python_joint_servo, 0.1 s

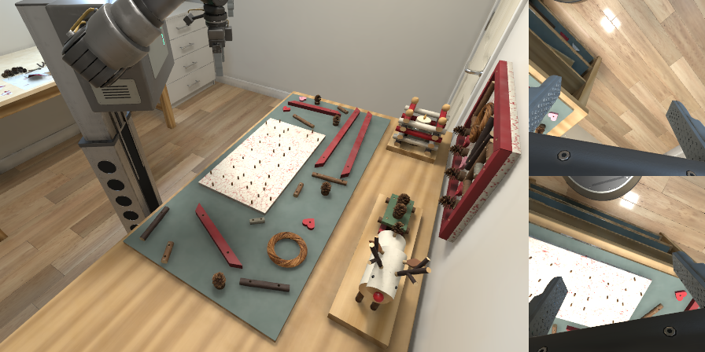R joints 124 -3 -90 123 -69 27 -139, 317 20 267, 0 0 -100, 0 100 0, 110. L joints -4 137 17 130 -61 40 150, 350 410 343, 0 0 -100, 0 100 0, 110. Torso joints 752. Base. Camera 396 -923 630, 5 74 -68, 100 -7 0
right.servo_j([2.159, -0.053, -1.567, 2.147, -1.199, 0.467, -2.421])
right.gripper.move(0.110)
left.servo_j([-0.075, 2.392, 0.292, 2.265, -1.065, 0.695, 2.610])
left.gripper.move(0.110)
torso.move(0.752)
base.move(0.000, 0.000, 0.000)

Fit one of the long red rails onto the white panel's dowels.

right.servo_j([2.159, -0.054, -1.566, 2.149, -1.199, 0.467, -2.419])
left.servo_j([-0.073, 2.392, 0.291, 2.267, -1.066, 0.695, 2.611])
base.move(0.003, 0.000, -0.123)
